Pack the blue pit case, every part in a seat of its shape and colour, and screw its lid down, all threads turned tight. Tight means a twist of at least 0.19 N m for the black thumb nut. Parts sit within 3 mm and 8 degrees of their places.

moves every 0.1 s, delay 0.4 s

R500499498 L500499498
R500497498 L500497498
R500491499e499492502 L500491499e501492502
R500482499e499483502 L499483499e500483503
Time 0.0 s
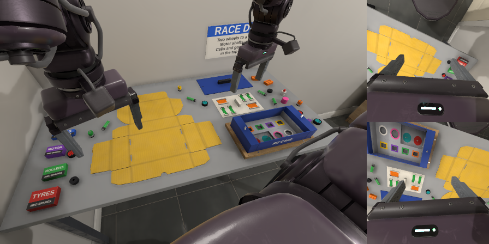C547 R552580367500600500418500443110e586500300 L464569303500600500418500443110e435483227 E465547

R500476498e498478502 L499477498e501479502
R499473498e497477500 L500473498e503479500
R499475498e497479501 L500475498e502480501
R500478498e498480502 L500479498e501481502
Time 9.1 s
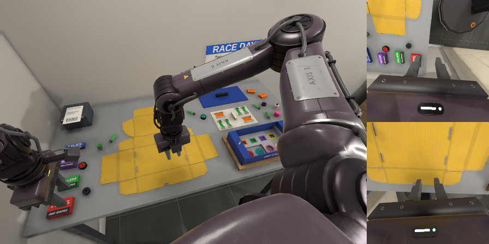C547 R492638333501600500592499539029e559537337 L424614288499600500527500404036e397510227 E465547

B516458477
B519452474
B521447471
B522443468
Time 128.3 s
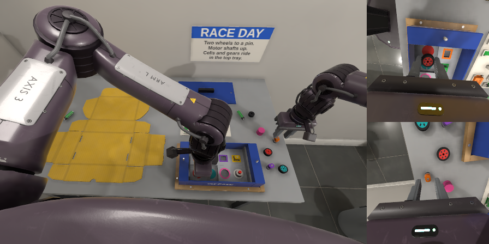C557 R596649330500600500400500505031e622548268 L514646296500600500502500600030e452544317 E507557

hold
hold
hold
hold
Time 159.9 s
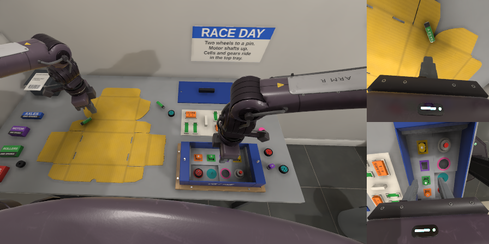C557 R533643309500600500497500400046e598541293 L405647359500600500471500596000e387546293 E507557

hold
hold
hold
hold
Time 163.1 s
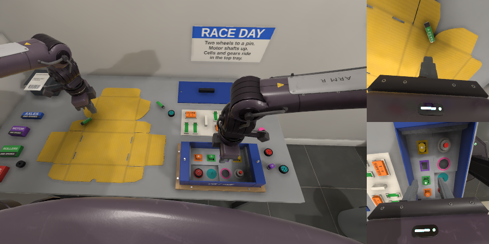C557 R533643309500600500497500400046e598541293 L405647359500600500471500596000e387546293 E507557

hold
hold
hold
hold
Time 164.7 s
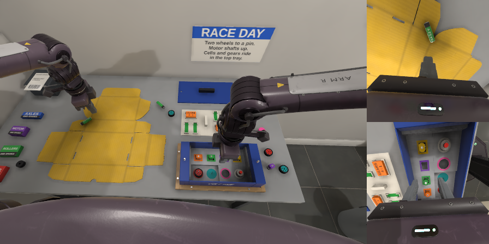C557 R533643309500600500497500400046e598541293 L405647359500600500471500596000e387546293 E507557

hold
hold
hold
hold
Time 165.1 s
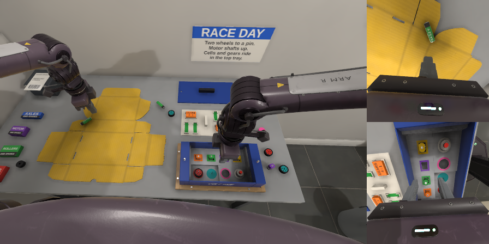C557 R533643309500600500497500400046e598541293 L405647359500600500471500596000e387546293 E507557

hold
hold
hold
hold
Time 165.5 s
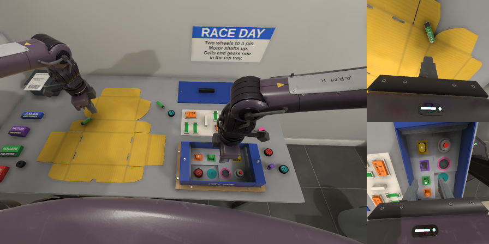C557 R533643309500600500497500400046e598541293 L405647359500600500471500596000e387546293 E507557

hold
hold
hold
hold
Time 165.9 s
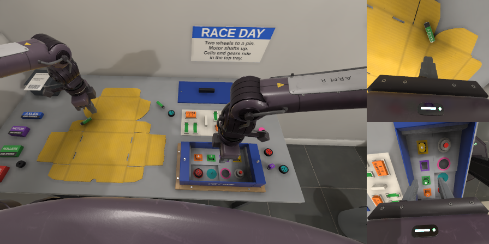C557 R533643309500600500497500400046e598541293 L405647359500600500471500596000e387546293 E507557

hold
hold
hold
hold
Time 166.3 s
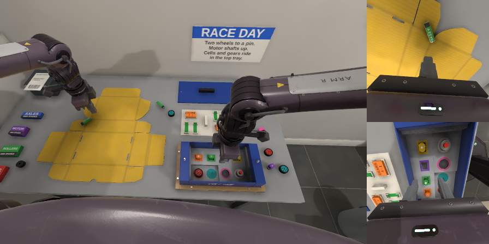C557 R533643309500600500497500400046e598541293 L405647359500600500471500596000e387546293 E507557

hold
hold
hold
hold
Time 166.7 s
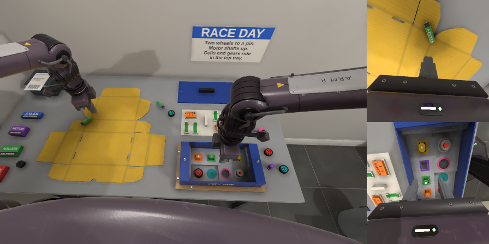C557 R533643309500600500497500400046e598541293 L405647359500600500471500596000e387546293 E507557

hold
hold
hold
hold
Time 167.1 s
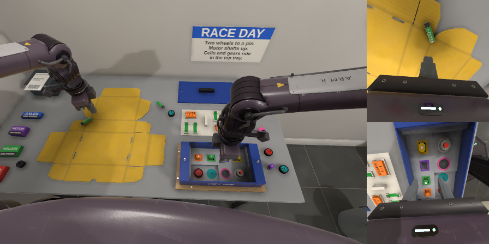C557 R533643309500600500497500400046e598541293 L405647359500600500471500596000e387546293 E507557

hold
hold
hold
hold
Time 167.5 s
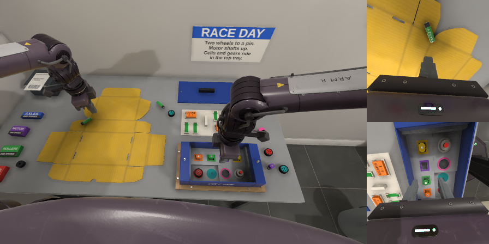C557 R533643309500600500497500400046e598541293 L405647359500600500471500596000e387546293 E507557

hold
hold
hold
hold
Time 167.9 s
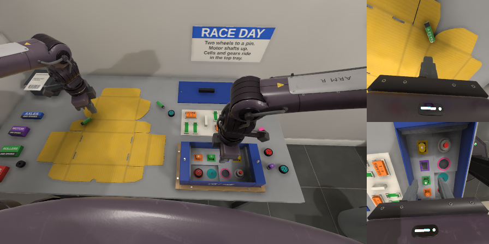C557 R533643309500600500497500400046e598541293 L405647359500600500471500596000e387546293 E507557

hold
hold
hold
hold
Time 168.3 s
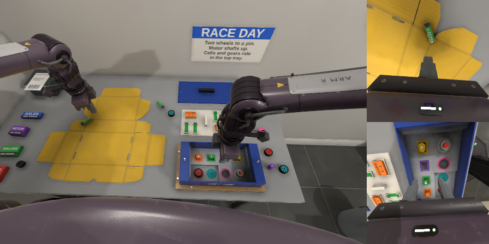C557 R533643309500600500497500400046e598541293 L405647359500600500471500596000e387546293 E507557

hold
hold
hold
hold
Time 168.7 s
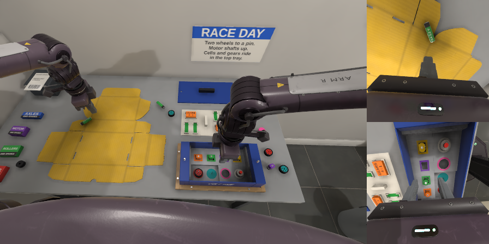C557 R533643309500600500497500400046e598541293 L405647359500600500471500596000e387546293 E507557

hold
hold
hold
hold
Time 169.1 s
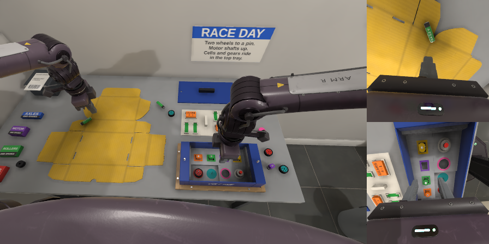C557 R533643309500600500497500400046e598541293 L405647359500600500471500596000e387546293 E507557

hold
hold
hold
hold
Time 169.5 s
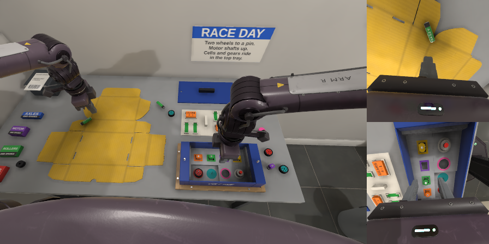C557 R533643309500600500497500400046e598541293 L405647359500600500471500596000e387546293 E507557

hold
hold
hold
hold
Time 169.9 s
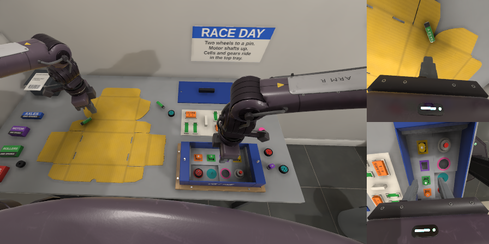C557 R533643309500600500497500400046e598541293 L405647359500600500471500596000e387546293 E507557

hold
hold
hold
hold
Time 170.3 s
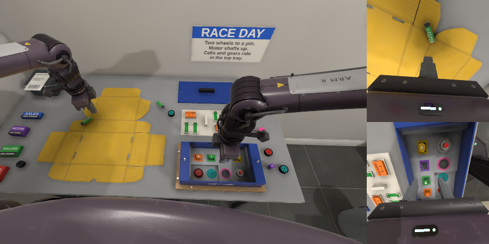C557 R533643309500600500497500400046e598541293 L405647359500600500471500596000e387546293 E507557

hold
hold
hold
hold
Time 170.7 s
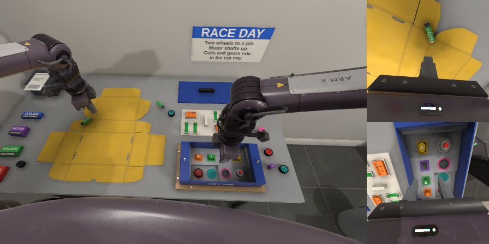C557 R533643309500600500497500400046e598541293 L405647359500600500471500596000e387546293 E507557

hold
hold
hold
hold
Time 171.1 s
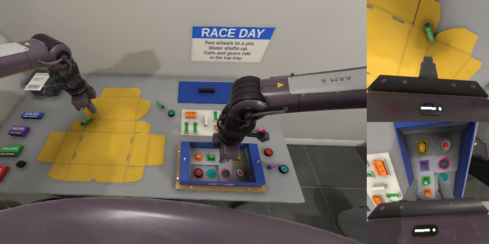C557 R533643309500600500497500400046e598541293 L405647359500600500471500596000e387546293 E507557

hold
hold
hold
hold
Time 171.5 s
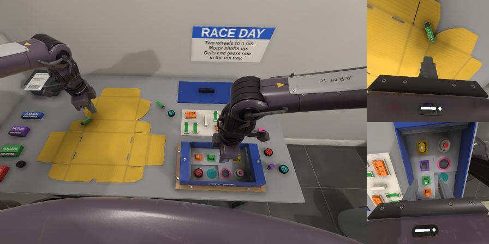C557 R533643309500600500497500400046e598541293 L405647359500600500471500596000e387546293 E507557

hold
hold
hold
hold
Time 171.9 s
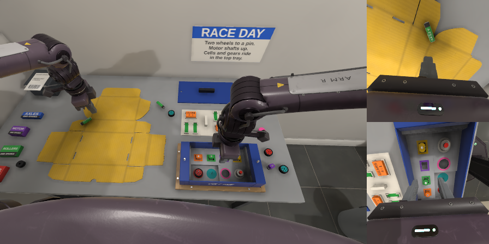C557 R533643309500600500497500400046e598541293 L405647359500600500471500596000e387546293 E507557

hold
hold
hold
hold
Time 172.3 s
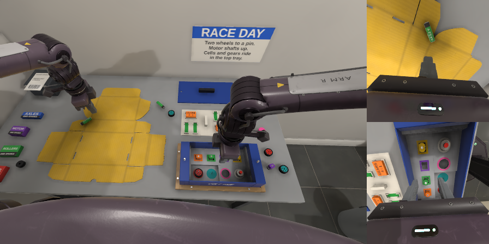C557 R533643309500600500497500400046e598541293 L405647359500600500471500596000e387546293 E507557

hold
hold
hold
hold
